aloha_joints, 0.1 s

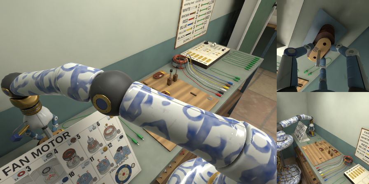R joints -9 72 12 37 -11 72 24, 691 149 96, -1 1 -100, 99 -14 -1, 46, tips 0 -35 147, 25 16 146, -24 14 145. Torso joints 586. Base. Camera 201 234 632, 44 -62 -65, -81 -58 0
[-0.165, 1.260, 0.201, 0.640, -0.186, 1.258, 0.426, 0.33, 0.000, -0.035, 0.147, 0.025, 0.016, 0.146, -0.024, 0.014, 0.145, 0.586, 0.000, 0.000, 0.000]

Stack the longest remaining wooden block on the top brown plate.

[-0.164, 1.260, 0.201, 0.640, -0.185, 1.258, 0.426, 0.37, 0.000, -0.036, 0.147, 0.030, 0.017, 0.147, -0.030, 0.017, 0.147, 0.586, 0.000, 0.000, 0.000]
